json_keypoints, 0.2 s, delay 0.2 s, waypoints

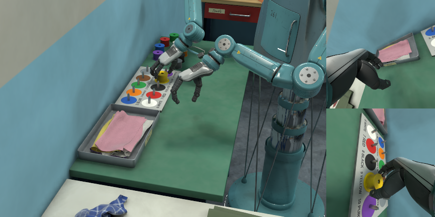R 466 -300 45, 8 -40 -91, 98 21 0, 58, tips 15 10 125, 21 83 126, 4 83 126. L 554 109 148, 13 0 -99, -99 5 -13, 50, tips 15 -15 124, 21 -79 125, 4 -79 125. Base. Camera 1188 1389 917, -34 -80 -49, -92 38 2
{"right": {"points": [456.1, -251.1, 154.7, 428.1, -307.6, 45.4, 504.3, -291.7, 45.4], "thumb": [15.2, 10.1, 124.5], "index": [21.2, 82.8, 125.6], "middle": [3.9, 83.1, 125.7]}, "left": {"points": [538.3, 108.6, 266.5, 519.9, 110.3, 142.9, 588.8, 106.8, 152.2], "thumb": [14.6, -14.6, 124.3], "index": [21.2, -79.1, 125.4], "middle": [4.1, -79.3, 125.4]}, "base": [0.0, 0.0, 0.000]}

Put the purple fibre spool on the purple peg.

{"right": {"points": [449.4, -272.3, 191.9, 420.9, -328.4, 82.2, 499.0, -311.3, 82.3], "thumb": [15.4, 9.8, 124.5], "index": [21.1, 83.0, 125.7], "middle": [3.9, 82.3, 125.7]}, "left": {"points": [539.3, 108.6, 266.3, 520.9, 110.2, 142.7, 589.6, 106.7, 152.0], "thumb": [14.7, -14.3, 124.3], "middle": [4.2, -79.2, 125.4]}, "base": [0.1, 0.3, 0.000]}
